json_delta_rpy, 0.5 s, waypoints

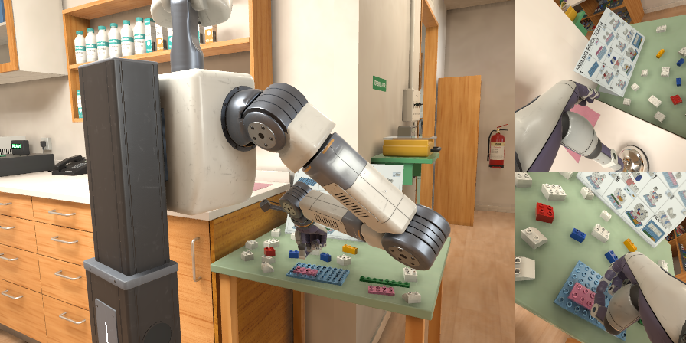R 391 -64 48, 0 0 -100, 96 27 0, 0, tips 18 38 106, 19 51 108, 6 43 74, -10 40 66, -21 39 60. L 440 320 382, 0 0 -100, -91 42 0, 96, tips 15 12 123, 21 -106 124, 4 -106 125, -13 -107 122, -28 -104 102. Base. Camera -473 -663 447, 74 66 -14, 67 -74 -3

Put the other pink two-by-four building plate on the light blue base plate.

{"right": {"position": {"x": 0.1, "y": 0.1, "z": -0.4}, "thumb": {"thumb_x": 2.7, "thumb_y": 21.4, "thumb_z": -13.9}, "index": {"index_x": 3.8, "index_y": -17.6, "index_z": -14.0}, "middle": {"middle_x": 0.0, "middle_y": 0.0, "middle_z": -3.0}, "ring": {"ring_x": 0.0, "ring_y": 0.6, "ring_z": -2.5}, "little": {"little_x": 0.5, "little_y": 0.0, "little_z": -3.0}}, "left": {"position": {"x": 0.3, "y": 0.1, "z": -0.3}, "grip": 0.75, "index": {"index_x": -5.8, "index_y": 0.1, "index_z": -0.1}, "middle": {"middle_x": 2.2, "middle_y": 61.8, "middle_z": -50.3}, "ring": {"ring_x": 2.1, "ring_y": 67.4, "ring_z": -52.9}, "little": {"little_x": 6.5, "little_y": 65.4, "little_z": -41.2}}, "base": {"forward": -0.1, "left": 0.0, "turn_left": 0.0}}
